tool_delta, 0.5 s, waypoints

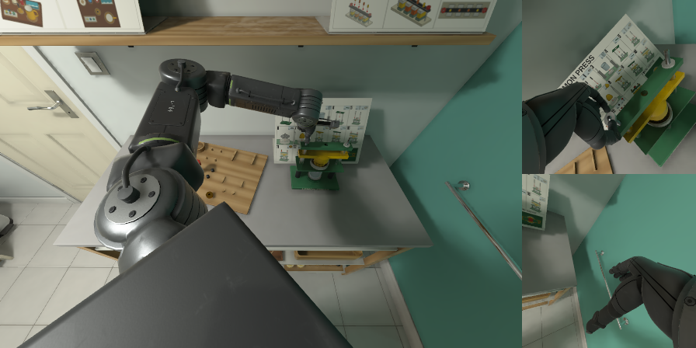R 500 256 66, 0 100 0, 74 0 67, 81, tips 13 -10 103, 18 89 104, 3 90 105, -11 90 102, -24 88 86. L 170 419 488, 7 100 -2, -29 0 -96, 8, tips 15 -24 90, 15 -53 92, 6 -37 54, -8 -35 48, -18 -35 43. Base. Head 48 52. Camera 661, 0 79 61, 100 0 0

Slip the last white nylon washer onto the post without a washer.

R500500500 L499499511500523500492t500496498i501504498m500500500r500501501l500500500 B500500500
